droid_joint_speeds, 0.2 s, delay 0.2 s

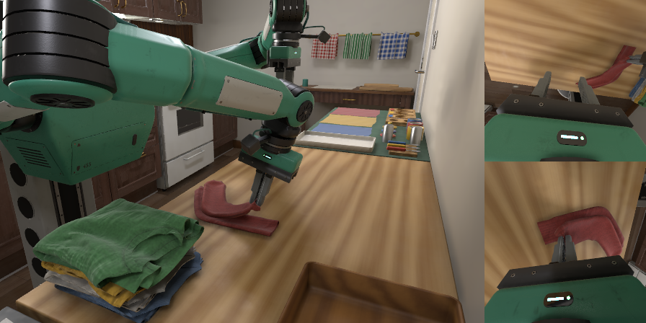R joints 104 15 -109 91 -61 81 -21, 528 3 61, -28 0 -96, -96 0 28, 3. L joints 110 55 -85 113 110 -105 62, 492 260 239, 0 -1 -100, 0 -100 1, 56. Torso joints 502. Base. Camera 773 -576 352, -41 85 -32, 90 43 -1

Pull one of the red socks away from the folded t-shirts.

[-0.02, 0.05, -0.02, 0.01, -0.03, 0.00, -0.04, 1.00, 0.00, 0.00, 0.00, 0.00, 0.00, 0.00, 0.00, 0.49, 0.000, 0.000, 0.000, 0.00]
